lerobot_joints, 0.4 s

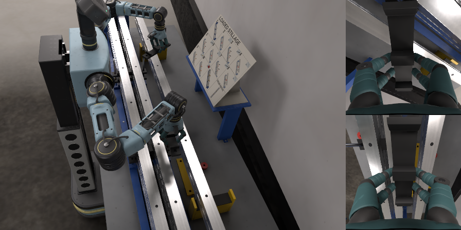R joints 106 95 -97 131 95 -98 35, 337 -358 304, 0 0 -100, 100 2 0, 33, tips 19 -24 130, 19 26 130, -19 26 131, -19 -24 130. L joints 78 75 -75 108 87 -94 -25, 443 352 273, 1 1 -100, -53 85 0, 33, tips 19 23 130, 19 -26 130, -19 -25 130, -19 25 130. Torso joints 736. Base. Camera 86 -1060 1265, 22 64 -74, 97 -25 8
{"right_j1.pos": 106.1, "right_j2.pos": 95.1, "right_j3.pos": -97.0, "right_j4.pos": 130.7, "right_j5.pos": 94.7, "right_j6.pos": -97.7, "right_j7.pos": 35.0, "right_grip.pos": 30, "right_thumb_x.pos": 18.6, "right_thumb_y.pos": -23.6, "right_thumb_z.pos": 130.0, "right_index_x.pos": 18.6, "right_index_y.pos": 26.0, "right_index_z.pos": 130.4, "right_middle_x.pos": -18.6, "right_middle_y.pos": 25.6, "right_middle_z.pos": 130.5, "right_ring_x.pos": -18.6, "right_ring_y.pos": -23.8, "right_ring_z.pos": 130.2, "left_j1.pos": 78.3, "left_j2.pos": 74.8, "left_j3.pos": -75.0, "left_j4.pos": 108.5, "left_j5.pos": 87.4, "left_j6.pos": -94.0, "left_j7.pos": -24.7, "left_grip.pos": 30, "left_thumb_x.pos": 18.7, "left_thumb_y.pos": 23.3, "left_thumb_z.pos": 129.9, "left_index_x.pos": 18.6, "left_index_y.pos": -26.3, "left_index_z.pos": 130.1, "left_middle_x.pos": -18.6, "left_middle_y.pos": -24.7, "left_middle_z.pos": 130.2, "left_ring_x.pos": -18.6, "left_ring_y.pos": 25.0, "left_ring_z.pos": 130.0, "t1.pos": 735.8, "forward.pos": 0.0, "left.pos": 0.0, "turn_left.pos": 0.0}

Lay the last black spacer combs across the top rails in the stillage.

{"right_j1.pos": 106.2, "right_j2.pos": 95.0, "right_j3.pos": -96.9, "right_j4.pos": 130.7, "right_j5.pos": 94.8, "right_j6.pos": -97.7, "right_j7.pos": 35.0, "right_grip.pos": 16, "right_thumb_x.pos": 18.6, "right_thumb_y.pos": -2.2, "right_thumb_z.pos": 122.7, "right_index_x.pos": 18.6, "right_index_y.pos": -10.7, "right_index_z.pos": 112.6, "right_middle_x.pos": -18.6, "right_middle_y.pos": -12.2, "right_middle_z.pos": 111.6, "right_ring_x.pos": -18.6, "right_ring_y.pos": 10.2, "right_ring_z.pos": 114.1, "left_j1.pos": 78.6, "left_j2.pos": 86.4, "left_j3.pos": -71.1, "left_j4.pos": 133.0, "left_j5.pos": 94.7, "left_j6.pos": -96.1, "left_j7.pos": -39.8, "left_grip.pos": 17, "left_thumb_x.pos": 18.6, "left_thumb_y.pos": -0.4, "left_thumb_z.pos": 120.7, "left_index_x.pos": 18.6, "left_index_y.pos": 7.4, "left_index_z.pos": 115.8, "left_middle_x.pos": -18.6, "left_middle_y.pos": 10.0, "left_middle_z.pos": 113.8, "left_ring_x.pos": -18.6, "left_ring_y.pos": -5.2, "left_ring_z.pos": 117.2, "t1.pos": 735.8, "forward.pos": -0.1, "left.pos": 0.1, "turn_left.pos": 0.0}
